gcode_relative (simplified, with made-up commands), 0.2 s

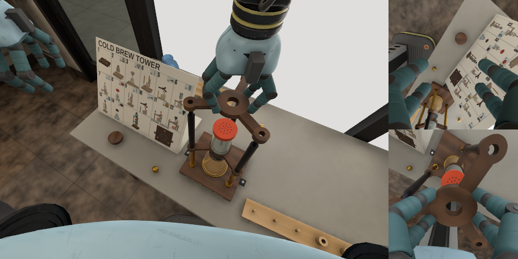R 344 -39 373, 0 0 -100, 11 -99 0, 41, tips 19 -28 130, 19 30 131, -19 33 131, -19 -31 131. L 382 362 363, -1 0 -100, 99 17 -1, 61, tips 18 39 131, 19 -39 131, -19 -39 131, -19 39 131. Base. Camera 121 9 620, 52 6 -85, 11 -99 0

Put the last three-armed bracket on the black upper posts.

T1 G91 G1 X0.8 Y0.0 Z-5.9 A-0.6 B0.0 C0.0 S26.3
T1 M100 (ring) 0.0 -1.0 0.0
